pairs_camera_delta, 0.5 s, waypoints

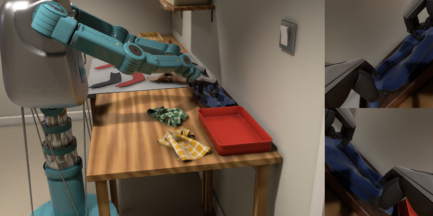R 217 -44 1633, 21 90 39, 95 -27 12, 19, tips 15 23 124, 15 71 125, 6 44 74. L 190 -108 1802, 21 90 38, -97 23 -2, 22, tips 15 -21 124, 15 -73 125, 6 -44 74. Base. Camera 603, -3 -93 -37

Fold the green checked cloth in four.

R: position x=+4 y=-53 z=-19 rotation rx=+0.6 ry=+1.0 rz=-2.6 grip=+1 thumb thumb_x=+0 thumb_y=+0 thumb_z=+0 index index_x=+0 index_y=+0 index_z=+0 middle middle_x=+0 middle_y=+0 middle_z=+0 | L: position x=+4 y=-52 z=-19 rotation rx=+0.2 ry=+1.5 rz=-2.6 grip=-1 thumb thumb_x=+0 thumb_y=+0 thumb_z=+0 index index_x=+0 index_y=+0 index_z=+0 middle middle_x=+0 middle_y=+0 middle_z=+0
